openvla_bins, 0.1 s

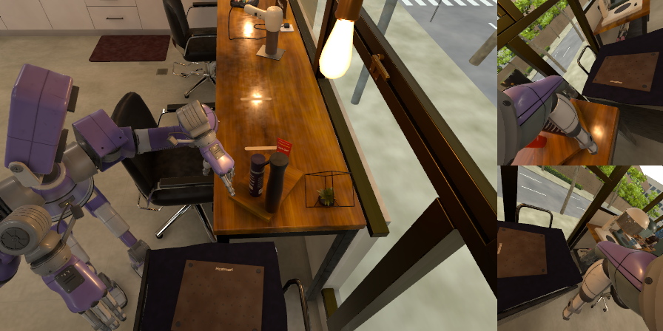R -307 282 635, -2 65 76, 75 52 -42, 96, tips 15 -12 123, 21 106 124, 4 106 125, -13 107 122. L -91 52 920, -2 65 76, -75 -52 41, 72, tips 15 12 123, 15 -105 124, 6 -44 74, -10 -40 66. Camera 891, 2 -65 -76

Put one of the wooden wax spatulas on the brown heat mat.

128 128 128 128 128 128 255 128 128 128 128 128 128 128 128 128 128 128 128 125 124 131 127 126 125 189 128 128 128 128 131 129 128 128 128 128 128 128
